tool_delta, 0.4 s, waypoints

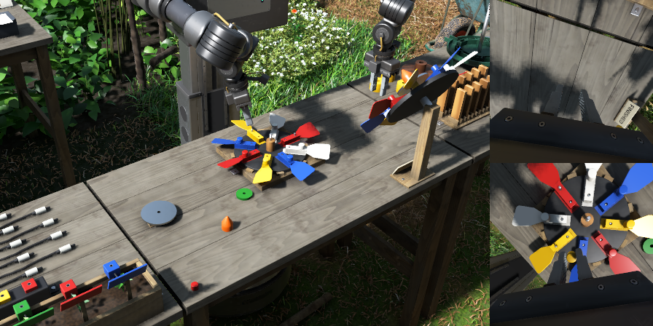R 11 998 1590, 25 97 3, 14 0 -99, 18. L 440 974 1734, 0 100 0, 61 0 -80, 32. Base. Camera 1119, 0 59 81, 100 0 0

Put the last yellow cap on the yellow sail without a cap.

R510460530503500486482 L499500500 B500500500
